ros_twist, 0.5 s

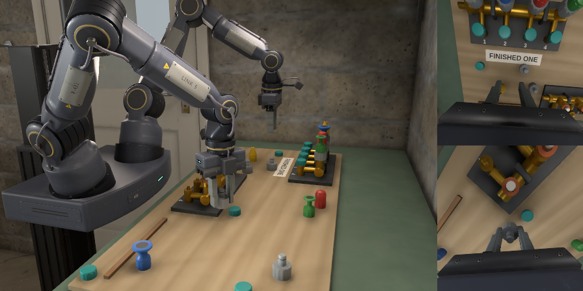R 434 -109 71, 0 0 -100, 66 75 0, 33. L 461 343 145, 0 0 -100, 1 -100 0, 37. Base. Camera 715 -909 447, -32 91 -27, 94 33 -3

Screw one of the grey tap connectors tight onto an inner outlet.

right_twist: {linear: {x: -0.065, y: 0.137, z: 0.111}, angular: {x: 0.00, y: -0.01, z: 1.88}}
right_gripper: {position: 0.023}
left_twist: {linear: {x: 0.000, y: 0.000, z: 0.000}, angular: {x: 0.00, y: 0.00, z: 0.00}}
left_gripper: {position: 0.037}
cmd_vel: {linear: {x: 0.000, y: 0.000}, angular: {z: 0.000}}
